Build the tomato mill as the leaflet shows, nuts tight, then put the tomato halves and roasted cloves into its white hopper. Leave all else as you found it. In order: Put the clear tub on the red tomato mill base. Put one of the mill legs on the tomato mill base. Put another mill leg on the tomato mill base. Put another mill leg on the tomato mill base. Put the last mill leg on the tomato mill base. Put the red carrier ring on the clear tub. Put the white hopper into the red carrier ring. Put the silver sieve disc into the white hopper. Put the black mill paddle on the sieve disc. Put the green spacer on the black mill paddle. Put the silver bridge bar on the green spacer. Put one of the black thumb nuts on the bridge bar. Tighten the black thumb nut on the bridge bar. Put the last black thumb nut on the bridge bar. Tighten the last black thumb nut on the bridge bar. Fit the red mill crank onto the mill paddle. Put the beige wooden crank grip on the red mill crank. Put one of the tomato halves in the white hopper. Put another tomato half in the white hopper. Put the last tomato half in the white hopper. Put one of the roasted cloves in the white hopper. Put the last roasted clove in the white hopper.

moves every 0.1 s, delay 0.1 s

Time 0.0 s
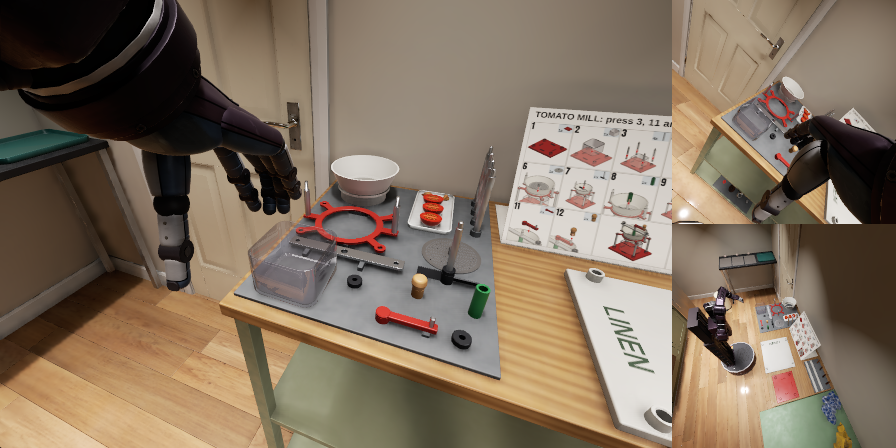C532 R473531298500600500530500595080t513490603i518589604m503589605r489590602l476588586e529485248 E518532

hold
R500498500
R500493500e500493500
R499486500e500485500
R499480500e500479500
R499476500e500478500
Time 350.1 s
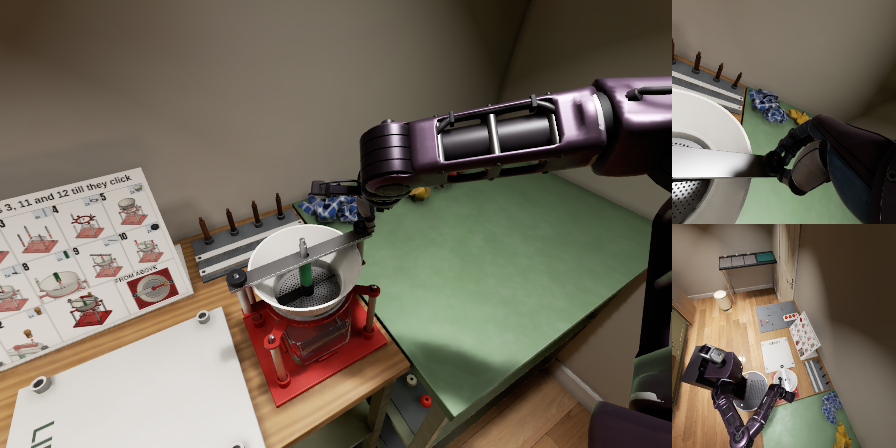C541 R506585348499600500524501597005t503532601i520551605m506548603r492536547l482535543e561519305 E486541

R494499496500557499500t520534478m498483490e425456496
R494499496500557499500t512525483i496478489m498484491e424467493
R493498496500556499500t512524484i497480490e435484497
R492497497501540499500t511518489i497485493m499487493r500500501l500500501e460498500
R493499497500517500500t509498501i499499499m499499498r500500503l501498502e484502501
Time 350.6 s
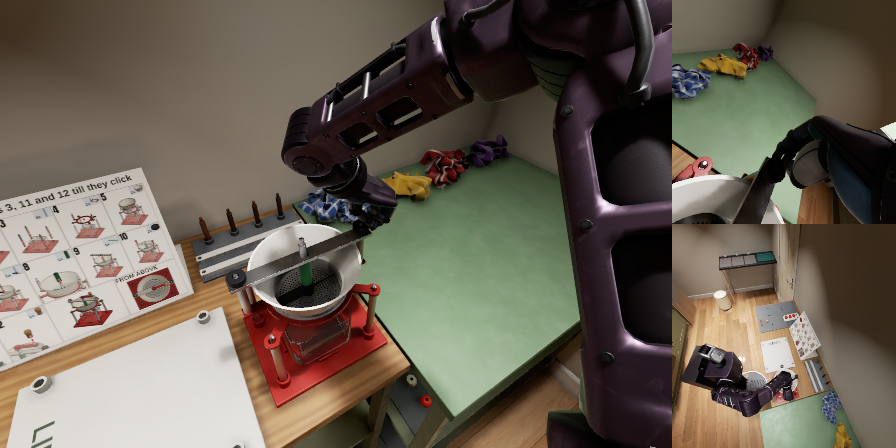C541 R507584348500600501593500536000t504546596i521544603m505548604r492536547l482535543e530506304 E486541

R494500498500487500500t506477507i500512502m500510501r500498504l501499504e505496497
R493500498500461500500t505470508i498517502m501511500r500498506l501498506e522491492
R493500498499447500500t506465509i499517502m501510501r500498505e539493491
R493501498499442500500t508462508i499509500r500499504e559510498
R495502500500442500500t514471503i499502500e575532505
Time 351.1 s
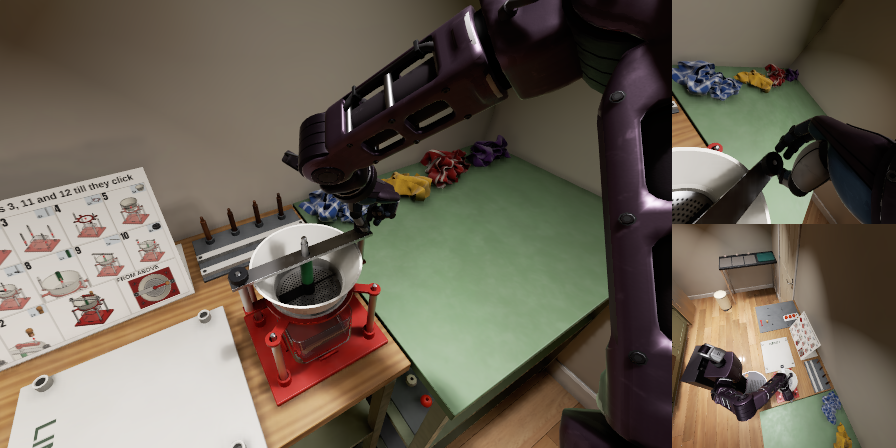C541 R506584348500600500562500579025t507523603i521561605m505560605r492534554l483532549e538503302 E486541

R499501501500443501500t506494500l500500501e579548504
R501500500500443501500t500506500e572557500
R501499499501443500500t497511500e560553493
R500499499501446500500
R499499499501450500500t499505500
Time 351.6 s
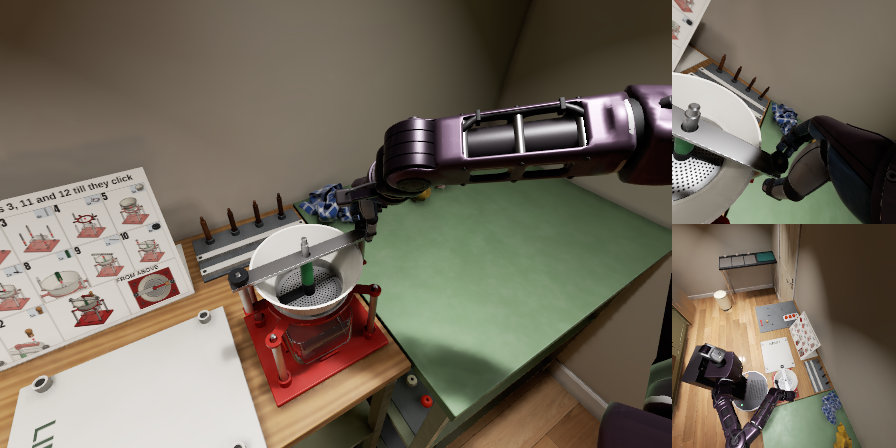C541 R505584348500600499464501593034t513514604i520561605m505561605r492534555l482532550e573526302 E486541

R499499500501451500500
R499499501500453501500e509526502
R500500501500453501500e502531509
R500501500500449500500
R499500499500445500500t500504500i500496500m500495500
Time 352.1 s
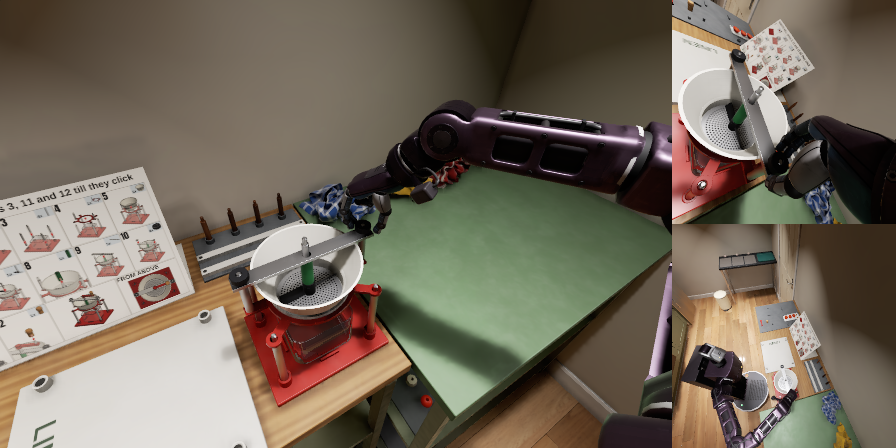C541 R506585348501600500402501522031t513518604i520561605m505561605r492534555l482532550e579541303 E486541

R498499499500444500500
R498500499500446500500t500504500i500495500m500495500e465503523
R499500499500464500500t500504500i500501500m500501500e473494515
R499499498500487500500t500504500i500501500
R500499498501518500500t500506498i499496499m500496498
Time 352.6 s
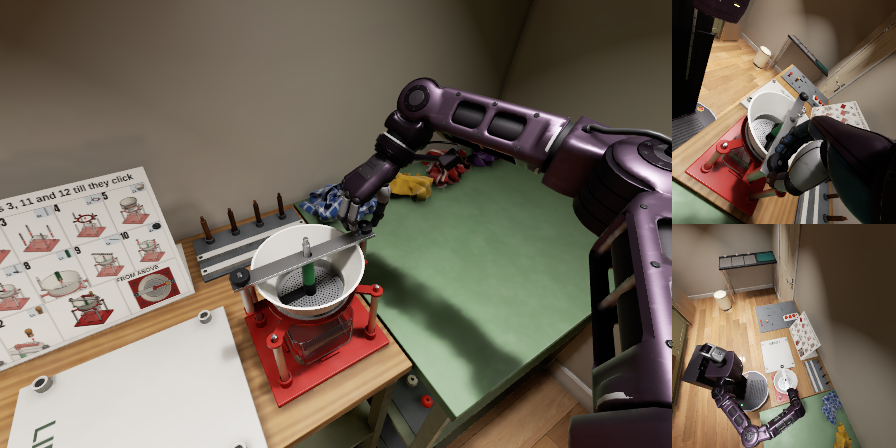C541 R506584348500600500413500451024t513522605i520559605m505559606r492534555l482532550e568542311 E486541

R500500498501542500500t502522492i498487497m500487495r500500498l500501498e529492481
R500499498500554500500t505536482i498480493m499480491l500500498
R500499498500557500500t507541476i497476491m499477489r500500497l501500498
R499498499501554501500l501500498
R498498499501549501500t507540476i496476490m500478489r500500498e509479485
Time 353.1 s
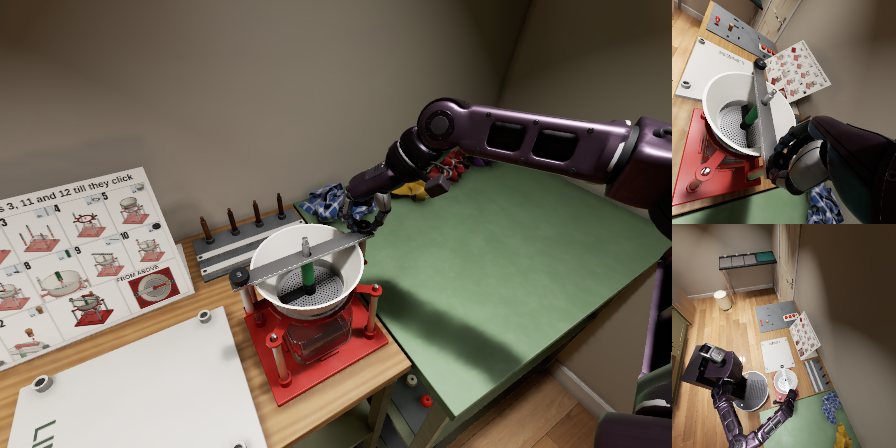C541 R506585348501600500407501537017t513526604i521556605m502555604r492534553l483533548e580536302 E486541

R498498499500546501500m502480490r500500498l500500498e501481492
R498499499500546500500r500500498l500500498e497495501
R498499498500547500500
R498499498501551500500t503541475i503475489r500500498l500500498
R497499499501555500500e466480516
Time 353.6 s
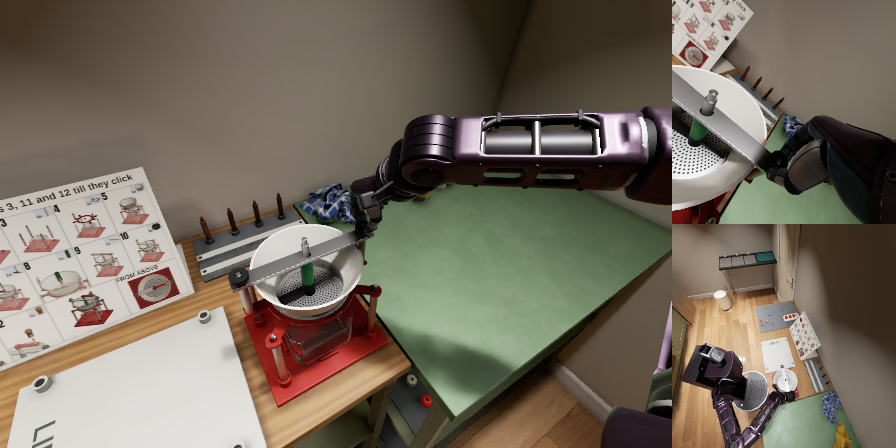C541 R506585348500600499460501592017t515525604i514557605m505554605r492533550l482533545e579532301 E486541

R497499499500556500500e452464513
R497499499500557500500i494477491r500501499l500501499e439451507
R498499498500558499500i492481492e430450500
R500499498500557498500t516539476m497479489r500501499e426458495
R501499498500557499500i498478490l500501499e426470491
